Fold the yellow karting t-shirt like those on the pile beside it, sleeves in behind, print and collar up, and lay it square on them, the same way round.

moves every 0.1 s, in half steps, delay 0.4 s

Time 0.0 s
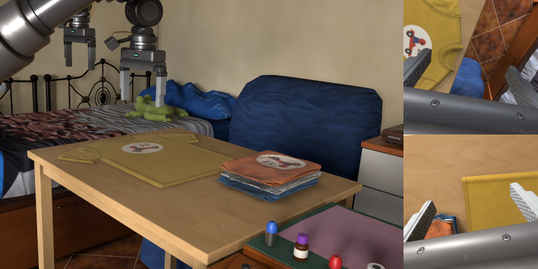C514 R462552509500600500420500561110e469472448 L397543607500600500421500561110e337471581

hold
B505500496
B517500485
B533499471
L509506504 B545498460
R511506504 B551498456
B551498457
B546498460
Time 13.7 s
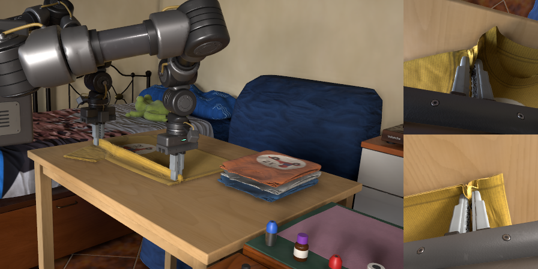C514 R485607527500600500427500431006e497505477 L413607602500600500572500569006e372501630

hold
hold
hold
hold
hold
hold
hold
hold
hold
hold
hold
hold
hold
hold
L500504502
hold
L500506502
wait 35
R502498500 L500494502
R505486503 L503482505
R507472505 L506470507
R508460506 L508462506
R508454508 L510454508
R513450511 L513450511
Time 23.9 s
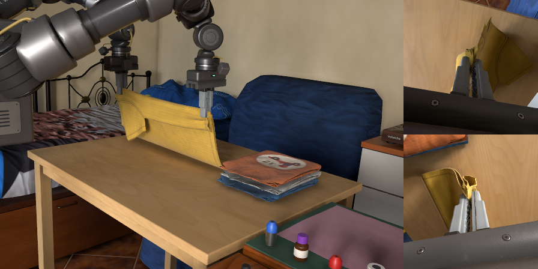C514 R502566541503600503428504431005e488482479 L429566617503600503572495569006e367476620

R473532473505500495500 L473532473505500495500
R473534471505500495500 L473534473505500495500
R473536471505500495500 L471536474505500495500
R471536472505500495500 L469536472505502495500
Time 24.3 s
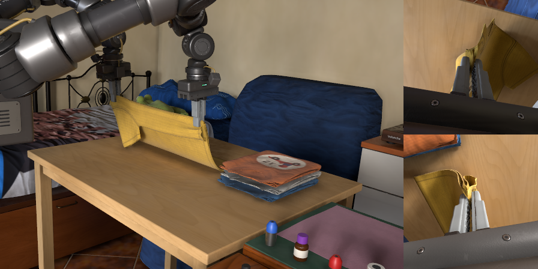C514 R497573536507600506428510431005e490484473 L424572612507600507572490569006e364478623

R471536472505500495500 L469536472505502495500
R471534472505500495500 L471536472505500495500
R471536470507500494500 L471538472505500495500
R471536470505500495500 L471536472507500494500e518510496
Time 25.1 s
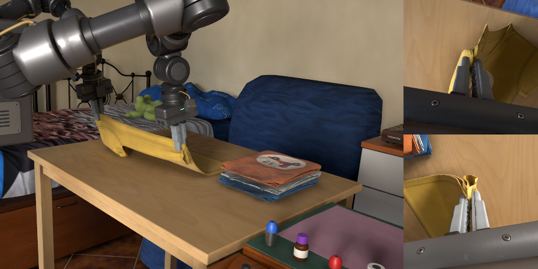C514 R485587525515598514429521432005e495492464 L413587601515598514571479567006e366484626

R476530477505500495500 L474530477505500495500
R476528477505500495500 L477528479505500495500
R479526478503498495500 L477528479
R479526478503498495500 L479526480503500497500
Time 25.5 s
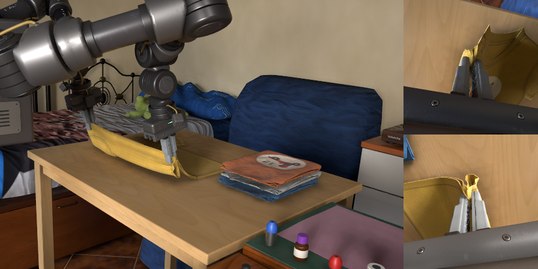C514 R480594519519597518430526433005e496495464 L407594596519597518570474566006e371487624

R481524482503500495500 L481524482503500497500
R484522483503500497500e500508516 L482522484503500497500
R484520485503500497500e495496524 L484520485503500497500e536512471
R483518489e480464548 L486518485e542488451
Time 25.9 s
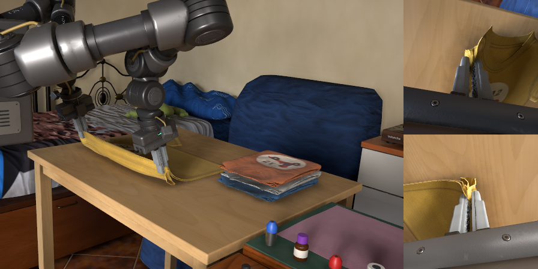C514 R476600515522595521432530434005e498499466 L403599592522595521569470566006e378492621

R490514492e465436563 L487512489502500498500e543466435
R499506494500500498500e468442548 L493506495e529468448
Re485474516 L496502501502500500500e510486481
Le501498496
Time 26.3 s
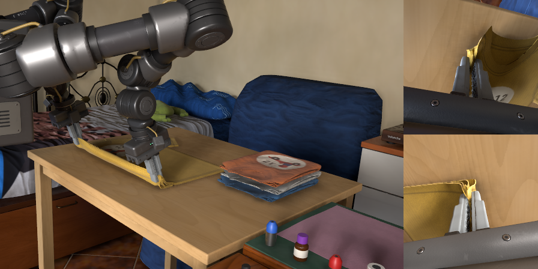C514 R472604512524594523432533434005e497498472 L400604588524594523569467565006e386493615

R502500498500500500500
hold
hold
hold
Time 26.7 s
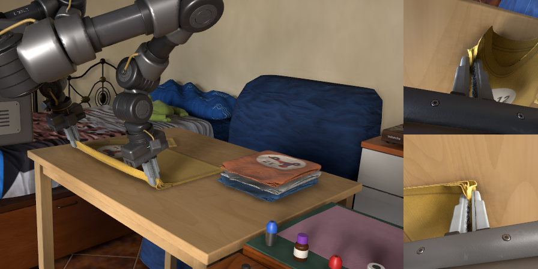C514 R472605511525594523432534435005e492491478 L398605588525594524568466565006e390490608

R500500500
hold
R500500500500500500505 L500500498500500500504
L497498497498500500500e503484487
L494498493497500503500e504472474
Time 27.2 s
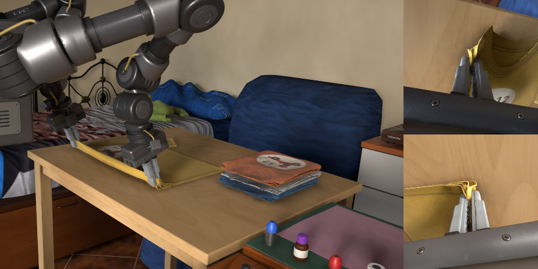C514 R472605511524594523432534435005e493491478 L399605588524594524568466564006e390489608

L495498495e503476479
hold
hold
hold
hold
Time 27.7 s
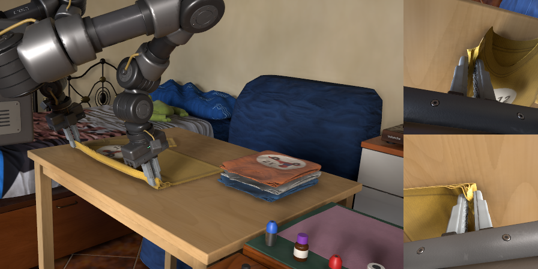C514 R472605511524594523432534435010e493492478 L398605587523595522569468565010e390486604

hold
R495500495495500505511 L497498497495500505512
R490498492490500510521e503498485 L492498494492500510521e475502534
R488496491489500513500e506500480 L490498492488498511500e466508541
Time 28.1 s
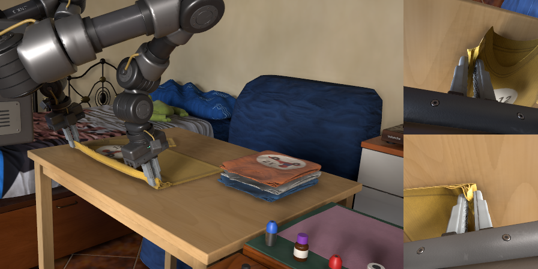C514 R472605511524594523432534435010e493491478 L398605587523595522569468565010e390486604

R488496491489502513514e506504480 L490500490488498511516e471510542
R488498491489502513500e505504485 L491498490488500511500e472510537
R488498491489500513509e505506485 L491498490488500511509e473512535
R488498491489500513500e505506485 L491498490488500511500e475514532
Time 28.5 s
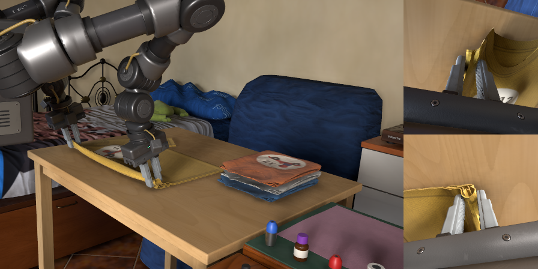C514 R471605510520596519431528433031e493491475 L397604586519596519570473566030e386486609

R490498490488500511500e505508487 L491498490490500510500e478514530
R489496488492500508500e506508488 L490496490494500508500e484512520
R490492490495500505500e503506487 L490492490495500505500e489506513
R490486490e503500487 L490486490497500503500e489496507
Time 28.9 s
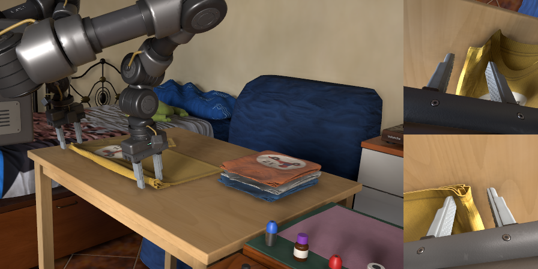C514 R468604508511599511429516432050e494492472 L395604584511599511571484568050e381488617

R490482490497500503500e503498485 L490482492497500503500
R492476494497500503500e500494484 L492478494497500505500
R498472498495500505500e499490480 L497472497497500505500
R503468503495500505500e499492478 L505466503495500505500
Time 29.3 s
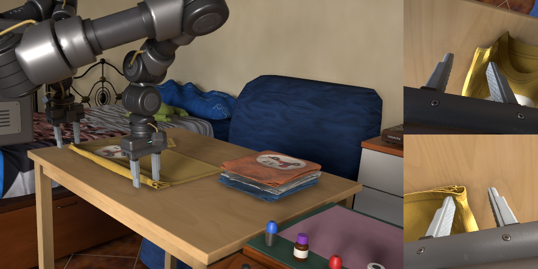C514 R466603506506600506428509431050e495493470 L393603582506600506572491569050e378489620

R510464508497500505500e498494474 L510464510
R513462513497500503500e498490480 L513464513495500503500
R516464517497500503500e493482489 L516464515497500503500
R518470516497500503500 L518468516497500503500
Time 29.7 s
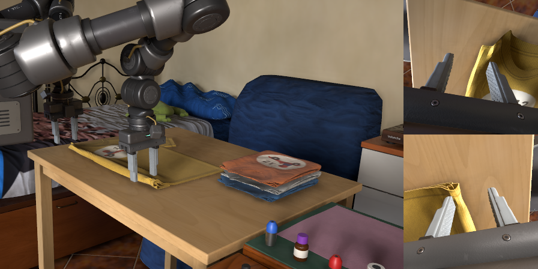C514 R465598505503600503428505431050e495492466 L392598581504600504572495569050e374484620

R516474517 L516474517498500502500
R509484510498500502500 L510484510498500502500
R503494503
hold
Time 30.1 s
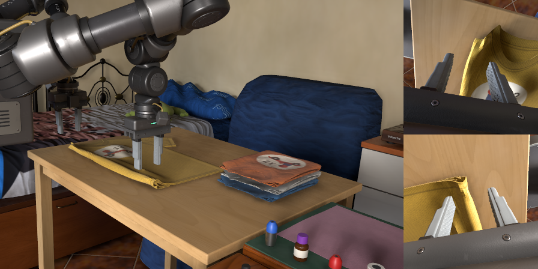C514 R468591508501600501428501431050e494489462 L395590584501600501572499569050e367479621

hold
R516500517 L516500517
R535498535500500500503 L532500534500500500503
R551500554 L550500550
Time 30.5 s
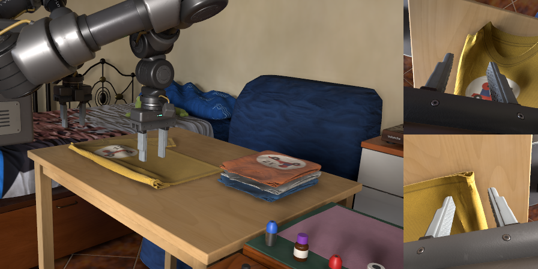C514 R470588510500600500428500431050e494487462 L397588585500600500572500569050e366478622

R559502562e508524533 L558502557e500530518
R563506568e507528541 L563504561e506534517
R565508569 L564510563
R565514569 L564514563
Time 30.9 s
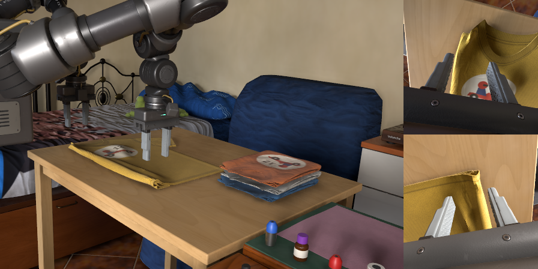C514 R474588514500600500428500431052e494489465 L401588589500600500572500569050e365480623

R562518566502500498504 L561520560502500500504e523542509
R557526559 L556524555e525546509
R551530552 L550530548e527540502
R543534544 L542534540
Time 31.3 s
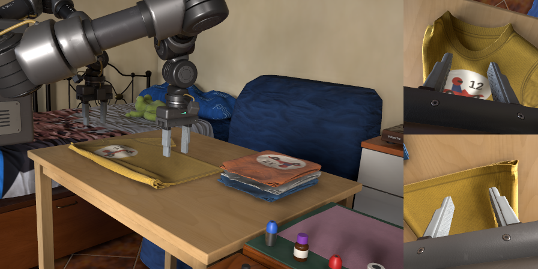C514 R487589528499600500428499431053e495494474 L414589602500600499572501569053e368486626

R535536535 L534538531
R524538525 L524538523e515540505
R519536518500500498503 L519536518502500498503e513536503
R513532511 L513530513
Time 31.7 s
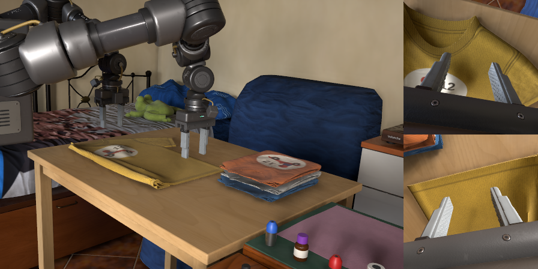C514 R498594539500600500428500431057e494499484 L425594613499600500572501569057e373495626

R508526508 L508524508
R503516503 L505514503
hold
hold
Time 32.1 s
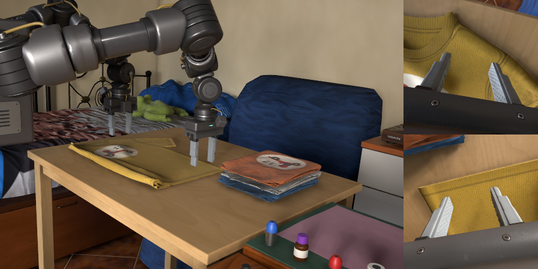C514 R503602544500600500428500431060e493505490 L430602617500600500572500569060e377502626

R500498500
hold
hold
hold
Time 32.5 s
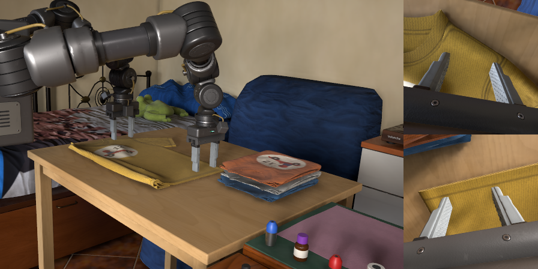C514 R504605545501600500428500431060e493506491 L431605618500600500572500569060e377503626

R500504500 L500504500
R500510500 L498510500
R500512500 L500512500
R500510500 L500510500
R500506500 L500506498
R500506498 L498506498
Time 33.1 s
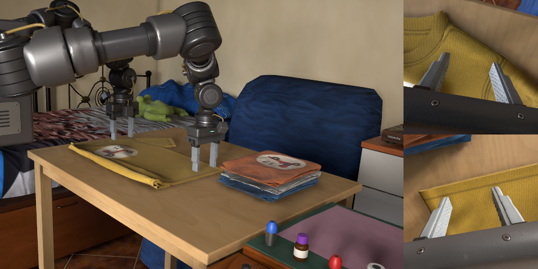C514 R504606545501600500428500431060e493507491 L430605618500600500572499569060e378504626

R500506500 L500506500
R500506500 L500506500
R500508500 L500508500
hold
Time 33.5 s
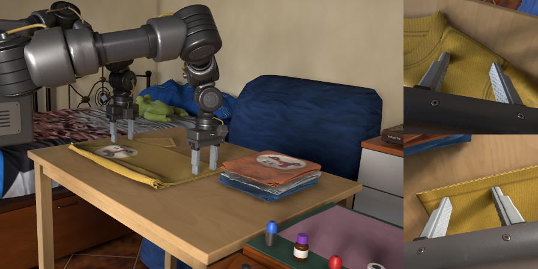C514 R504607545501600500428500431060e494508491 L430607618500600500572499569060e378505627

L500506500
R500506500
hold
hold
R498506498500500500496 L498506500500500500496
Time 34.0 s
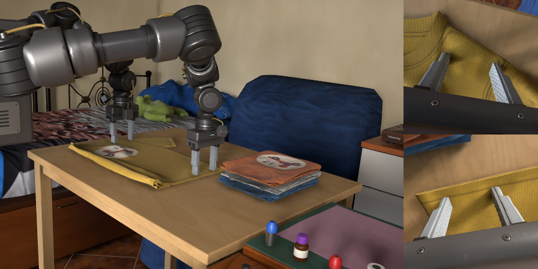C514 R504607545501600500428500431060e494509492 L431607618500600500572500569060e378505627

L498506498
R497506497500500500490 L497506497500500500490
R497508497 L497506497
R497506497500500500497 L495506497500500500497
R497506495
R497508495500500500497 L495508497500500500497
R495506495 L495506497
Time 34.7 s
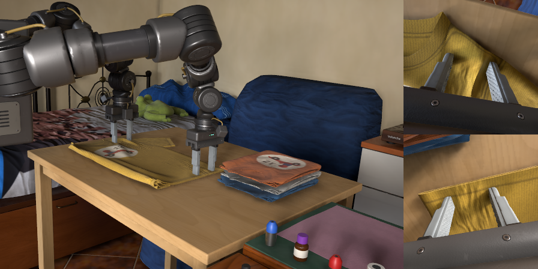C514 R504607545501600500428501431050e494508491 L430607618500600500572499569050e378505627

R497506495500500500496 L495506497500500502496
R497508497 L497506497
R497508497500500500496 L497506497500500500496
R497506495 L495506497
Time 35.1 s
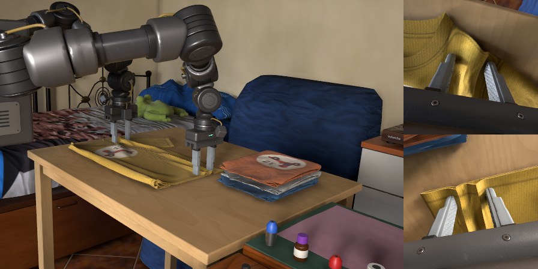C514 R503607544501600500428501431044e494508490 L429607617501600500572499569044e377505627

R497506495498500500496 L495506497500500500496
R497506495 L495508497
R497508497500500500496 L497506497500500500496
R495506495 L495506497
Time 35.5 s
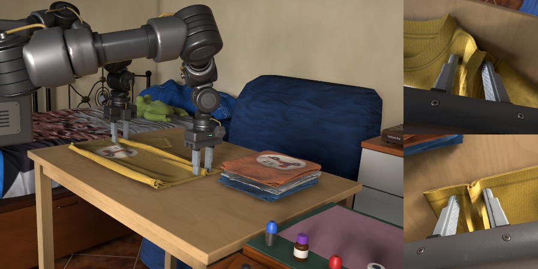C514 R502607543501600501428501431036e494508489 L429607616500600501572499569036e377505627

R495506497500500500495 L497506497500500500496
R497508495 L495506497
R497508497498500500496 L495506497498500500496
R497506495 L495506497
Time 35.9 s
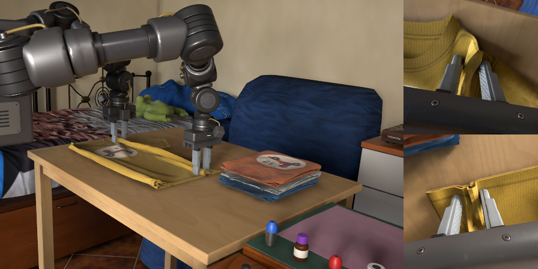C514 R502607543501600500428501431028e495508489 L428607616501600501572499569027e377505628

R497506495500500502496 L497506497500500502496
R495506495 L495506497
R497508495500500500496 L497506497500500500496
R497508495 L495506497
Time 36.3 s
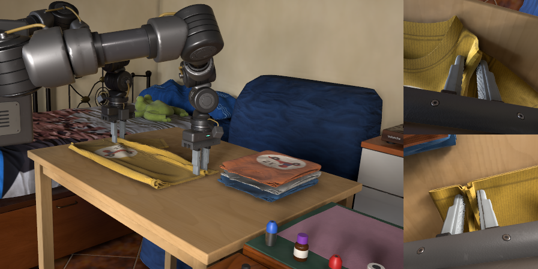C514 R501607542501600500427501431019e495508488 L427607615501600500572499569020e376505628

R497506495498500500497 L495506497500500500497
R495506495 L495506497
R497508495498500500497 L497508497500500502497
R495508495 L495506495
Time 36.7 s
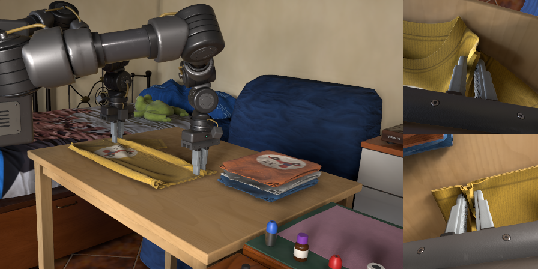C514 R500607541501600501427501431012e495508487 L427607614501600500572499569012e376505628

hold
R497506497
hold
hold
